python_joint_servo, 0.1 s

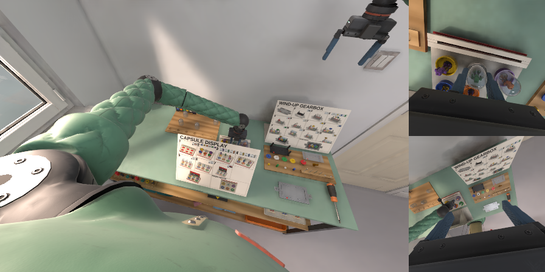R joints 105 44 -93 90 -80 97 -133, 851 -255 593, 0 0 -100, 0 -100 0, 110. L joints 72 28 -107 93 71 -67 82, 722 43 52, 0 0 -100, 16 -99 0, 39. Torso joints 866. Base. Head 22 52. Camera 133 26 838, 57 23 -79, 37 -93 0
right.servo_j([1.827, 0.762, -1.621, 1.574, -1.391, 1.692, -2.323])
right.gripper.move(0.110)
left.servo_j([1.261, 0.486, -1.865, 1.630, 1.232, -1.163, 1.424])
left.gripper.move(0.039)
torso.move(0.866)
base.move(0.000, 0.000, 0.000)
head.move(0.384, 0.906)

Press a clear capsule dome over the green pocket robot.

right.servo_j([1.828, 0.761, -1.621, 1.572, -1.390, 1.694, -2.324])
left.servo_j([1.251, 0.485, -1.869, 1.622, 1.228, -1.153, 1.420])
left.gripper.move(0.028)
torso.move(0.865)
